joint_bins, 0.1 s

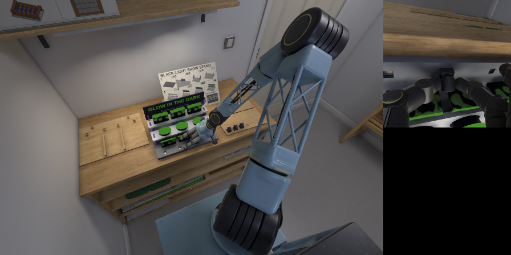R joints 52 49 34 129 -56 3 -68, 582 -102 914, 28 29 -92, -12 96 26, 21, tips 0 -22 174, 30 95 176, 0 23 177, -30 95 176. Torso joints 634. Base. Camera 11 174 1780, 59 -25 -77, -38 -92 0

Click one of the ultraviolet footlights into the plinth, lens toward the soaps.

132 127 132 128 128 131 127 33 128 128 128 128 128 128 128 128 128 128 128 128 128 128 128 128
